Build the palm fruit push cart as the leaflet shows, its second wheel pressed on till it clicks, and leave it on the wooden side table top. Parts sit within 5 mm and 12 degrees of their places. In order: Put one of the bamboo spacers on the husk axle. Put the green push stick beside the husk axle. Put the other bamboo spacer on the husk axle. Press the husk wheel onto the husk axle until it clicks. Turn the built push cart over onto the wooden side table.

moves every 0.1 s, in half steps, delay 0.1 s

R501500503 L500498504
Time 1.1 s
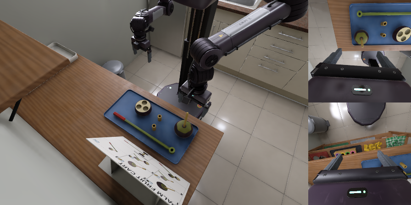C555 R475676461500600500575500434110e515639541 L535659354500600500425500566110e597562384

B501503502
B504512507
B508524514
R504498495 B512534520
B515542525
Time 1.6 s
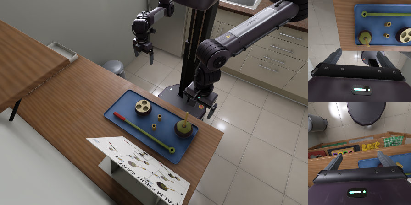C555 R481676451500600500577500437110e518639530 L545659347501600500423501563110e606562377

B516548528
B516551529
B516549528
B515545526
B513539523
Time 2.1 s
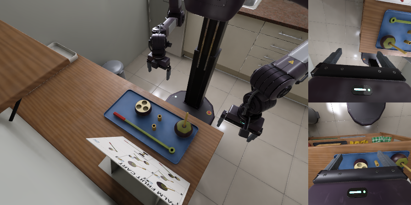C555 R502676420500600501583501445110e528639507 L576660322500600500417500555110e630562362

B510530518
B506519512
B502508505
hold
hold
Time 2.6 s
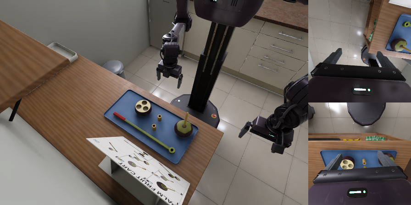C555 R513676408500600501586500449110e537638493 L591660314500600500414500551110e646562354

hold
hold
hold
hold
hold
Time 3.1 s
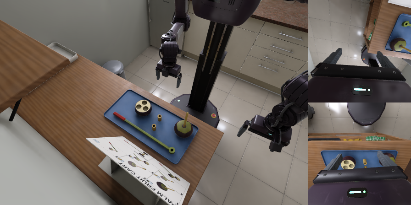C555 R513676408500600500586500449110e536639493 L591660314500600500414500551110e646562354

hold
hold
hold
R499498497497498501500
R498494482495492502500
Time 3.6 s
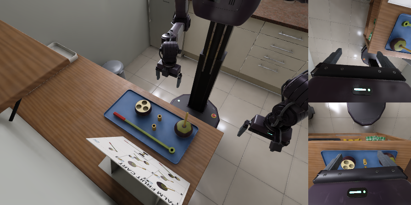C555 R512676408500600500586500449110e536639493 L591659314500600500414500551110e646562354

R496488466489482506500
R494480448483470511500
R495470436477460515500e458506475
R499462420474450518500e449504472
R503454409472440523500
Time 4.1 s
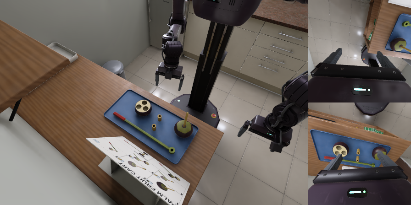C555 R512671394492598484596503474110e530640489 L591660314500600500414500551110e646562354

R509448403471432530500
R517442401469426535500
R525436402470420540500
R531438407474414546500e422480453
R537440416475410553500e419474454
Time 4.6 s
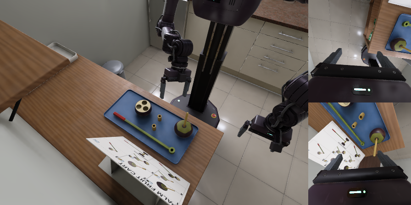C555 R517655366485585450585536537110e511638477 L591660314500600500414500551110e646562354

R538448429476408557500e415464452 L500498504
R537458442481406561500e415454454
R532470455484408564500e417446455
R521484467487412566500e418440462
R507498481492416565500e424434469
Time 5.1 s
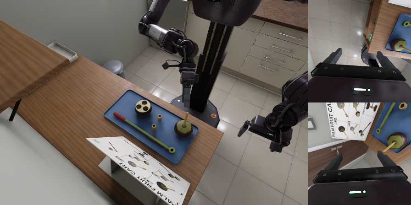C555 R526645348497568427499573568110e488627465 L591660314500600500414500551110e646562354

R492506493496420565500e428426475
R475514503499426564500e434424481
R462518511503432559500e440424488
R447520516505438553500e449426493
R438518521507444548500e455428500
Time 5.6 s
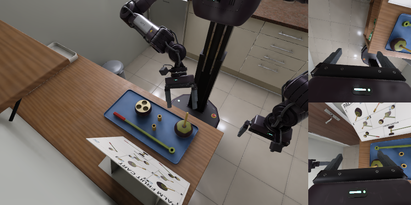C555 R521648347508569428419547535110e469607459 L591660314500600500414500551110e646562354

R432516525509450542500e463434503
R432512527509456538500e470440506
R434508528509464531500e476448506
R438504528507470526500e479452509
R448502525507476520500e484462509
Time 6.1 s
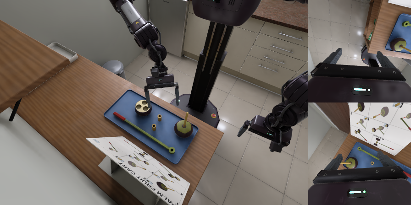C555 R500652354510579439401509495110e457587462 L591660314500600500414500551110e647562354

R457500522507480516500e489470506
R468498518505486510500e494480504
R479498511502492507500e497488501
R491500507501496503500
hold
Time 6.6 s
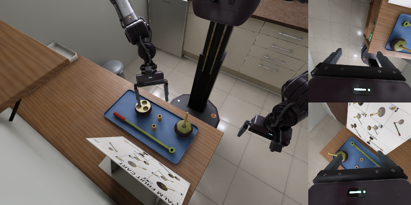C555 R493652357510582443401500484110e455582465 L591659314500600500414500551110e647562354

hold
hold
R501498503
hold
R502496505
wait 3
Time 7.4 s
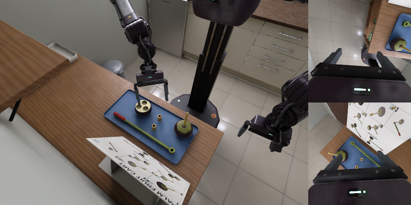C555 R493652358510582443401500484110e455581465 L591660314500600500414500551110e647562354

R501502503 L501500503
R501510503e503512493 L501508503e491512496
R501520503e502522494 L501520503e491524496
R499530502e502530494 L499530502e491532496
R499538502e502536494 L499538502e491536496
R501542503e502540494 L500542504e491540496
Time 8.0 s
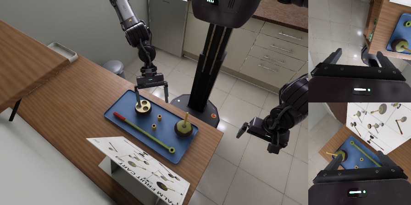C555 R493658357510582443401500484110e455588465 L591665314500600500414500551110e646568354

R501538503e502540494 L500538504e493540497
R499534504e502538494 L500534504e493538497
R500532504e500536494 L501532503e493538497
R501536503e502540494 L499536502e493542497
R499536502e502540494 L499536502e491540496
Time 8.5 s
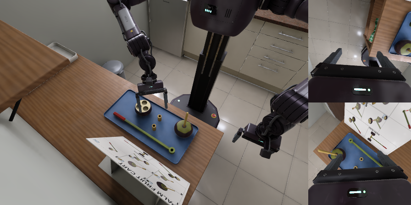C555 R493669358510582443401500483110e455598465 L591676314500600500414500551110e646579354

R499534502e502538494 L501534503e493538497
R501534503e502538494 L501534503e493536497
R501534503e502538494 L500534504e493536497
R501532503e502536494 L500532504e493538497
R499532502e502534494 L501532503e493536497
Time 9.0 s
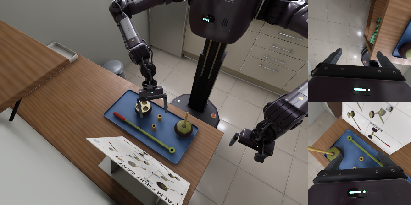C555 R493678357510582443401500484110e455607465 L591686314500600500414500551110e646587354

R499530502e500532494 L499530502e493532497
R500536504e500540494 L499536502e493538497
R500540504e501546496 L499540502e493544497
R499542502e502546494 L501540503e493546497
R499542502e502544494 L501540503e494544498
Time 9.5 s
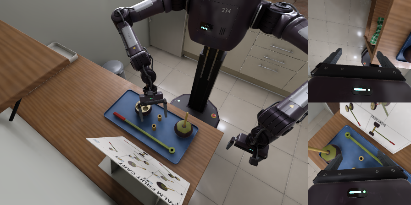C555 R493689358510582443401500484110e455617465 L591696314500600500414500551110e646598354

R501540503e502542494 L501540503e493544497
R501536503e502540494 L500536504e493542497
R499532502e502538494 L500532504e494538498
R499524502e500534496 L499524502e494534498
R501514503e500522496 L499512502e494522498
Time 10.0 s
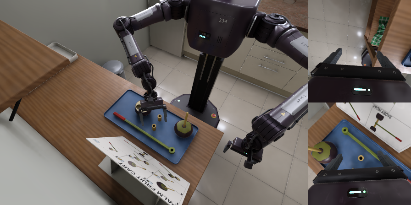C555 R493700357510582443401500484110e455628465 L591707314500600500414500551110e646609354

hold
hold
R499500504
hold
hold
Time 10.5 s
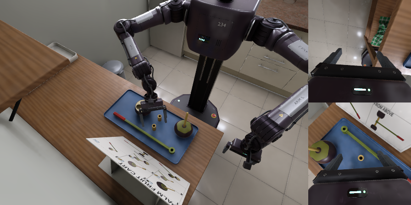C555 R493701358510582443401500484110e455631465 L591709314500600500414500551110e646611354

R499506502500500500469
R499512504500500500460
R499514504499500502460
R497516503499500502460
R499532502500500500460
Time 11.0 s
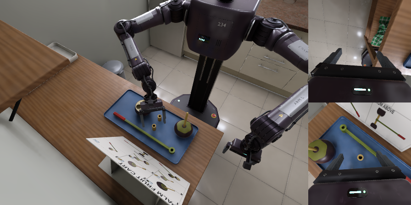C555 R492704358509582443401500484096e455632465 L591709314500600500414500551110e646612354

R499548502500500500462
R499552502
R501544503
R500526504
hold
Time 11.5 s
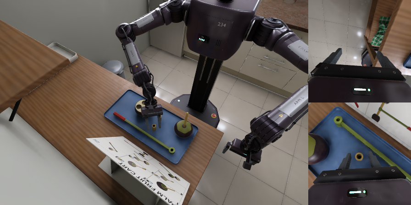C555 R492715358509582444401500484046e457636464 L591709314500600500414500551110e646612354

hold
R501498503500500500460
R499498502500500500460
R499498502500500500470
hold
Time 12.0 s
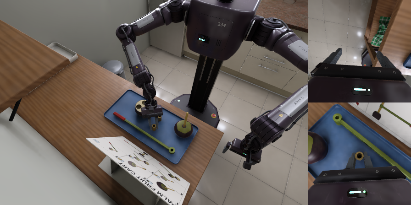C555 R492716358509582444401499484022e457637464 L591709314500600500414500551110e646612354

hold
hold
R502452501
R504408501
R515392506 L501498503
R533400508
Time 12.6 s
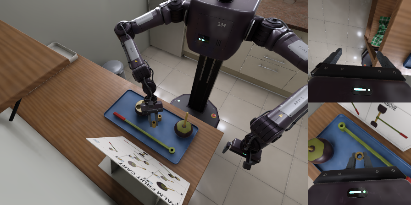C555 R493704358509582443401499484022e456633465 L591709314500600500414500551110e646612354

R553412512
R572424515
R582432516
R585436518e513472449
R585436518
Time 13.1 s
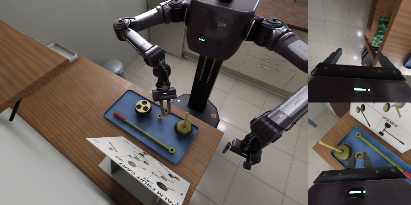C555 R510681361509582443401499484022e456626459 L591709314500600500414500551110e646612354

R583440519
R569448516e520466448
R553458512e520450459
R534474511e514456475
R519484507e508472486
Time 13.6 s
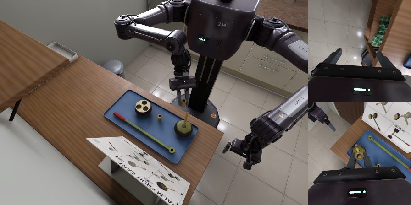C555 R529668365509582443401499484022e461615445 L591709314500600500414500551110e646611354

R509490505e504482495 Le494502498
R503496503e503482497
hold
R501496503
hold
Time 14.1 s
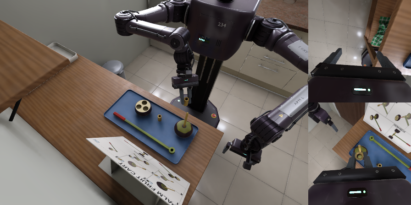C555 R531666365509582444401499484022e463609443 L591709314500600500414500551110e646612354

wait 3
R499500504
R497500503
hold
R499498504
hold
hold
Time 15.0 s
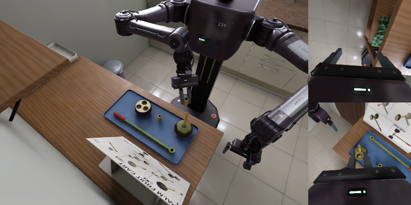C555 R531666365509582444401499484022e462609443 L591709314500600500414500551110e646612354

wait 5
R504500474
R510502446
R510504450
R505504470
R502506488
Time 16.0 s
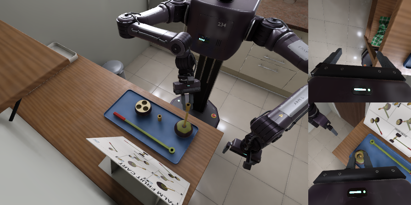C555 R533667356509582444401499483022e467610437 L591709313500600500414500551110e646612354

R500506500
R499510502
R499520502
R499548502
R499574502
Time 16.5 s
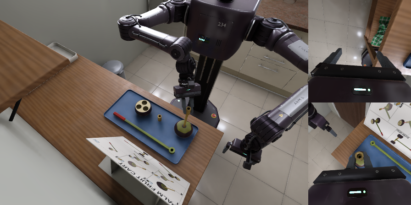C555 R533670355509582444401499483022e467611437 L591709314500600500414500551110e646612354

R499586504
R499588504
R499588504
R499582504
R499556504
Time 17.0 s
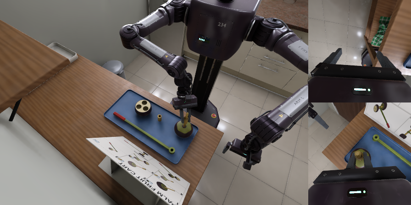C555 R533694354509582444401499484022e467624438 L591709314500600500414500551110e646612354

R500528504500500500522
R500510504500500500500
hold
hold
hold
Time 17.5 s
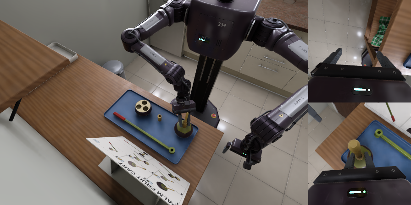C555 R533703355509582444401499484037e467628438 L591709314500600500414500551110e646612354

hold
hold
hold
R488476536500498500500e481484523
R476458562500496500500e463472546
R466470543504484501500e468474544
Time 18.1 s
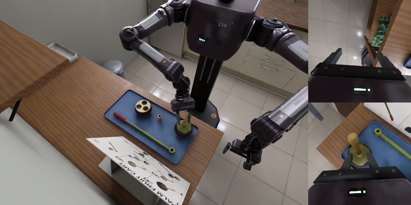C555 R530698361510582444402499482044e463625444 L591709314500600500414500551110e646612354

R463490507507472503497e481482527
R459502484509466504500e491482512
R456508475511464504500
R456508475511464504500
R456508475509466504500
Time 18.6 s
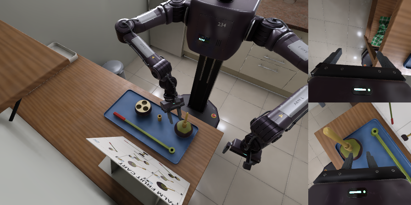C555 R519698357522587457412499453041e461620447 L591709314500600500414500551110e646612354

R455514468509466505500
R454520457510466508500
R455528444510466508500
R457534439510468508500
R465530446508472507500
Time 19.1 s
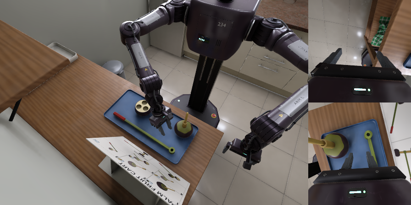C555 R508704346528592472430500429041e467618436 L591709314500600500414500551110e646612354

R471520459504478506500
R480512475502486505500
R487506489500494504500
R493502495499498502500
R496500500
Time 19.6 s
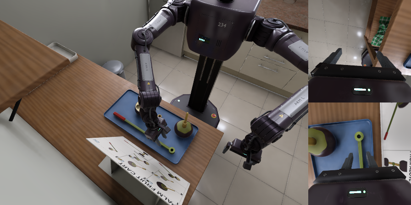C555 R502709336528594480442500419041e481618423 L591709314500600500414500551110e647612354

hold
hold
hold
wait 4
R502520505
R503540503
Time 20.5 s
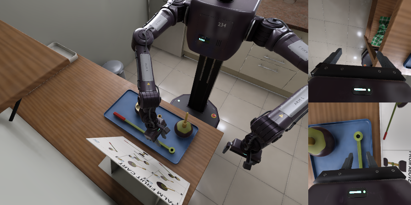C555 R502709336528594480442500419041e482619422 L591709314500600500414500551110e647612354

R503544503
R499534502
R500518504
hold
hold
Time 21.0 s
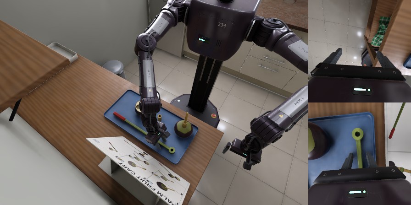C555 R503719336528594480442500419041e485624421 L591709314500600500414500551110e647612354

R499496504499502502460
hold
R500498504500500500500
hold
hold
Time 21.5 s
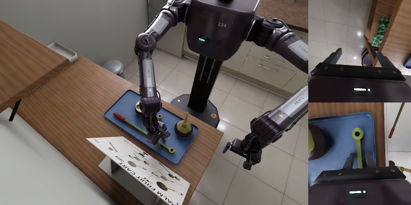C555 R502719336527594480441500419028e485624421 L591709314500600500414500551110e647612354

hold
hold
hold
R500458504
R500416504
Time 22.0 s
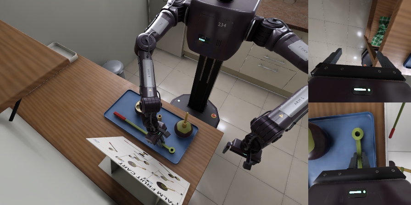C555 R503718336527594480441500419013e485624421 L591709314500600500414500551110e647612354

R499400508
R502402511
R504408523501492498500
R508416535501484498500
R509424549500476500500
